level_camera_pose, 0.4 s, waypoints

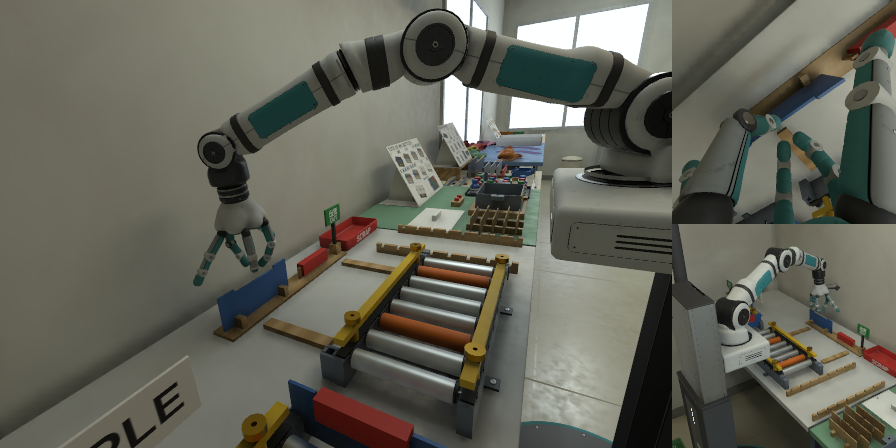R -208 296 668, 6 99 9, 86 0 -52, 23, tips 0 -20 147, 110 -36 132, 11 15 146, -11 15 146, -112 -36 130. Base. Camera 421, -2 31 95, 100 8 0
R448574417506599509586500448023t500500500i500500500m500500500r500500500l500500500 B500500500

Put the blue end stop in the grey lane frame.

R448579417505599509586500448023i504499497m500501500r500501500
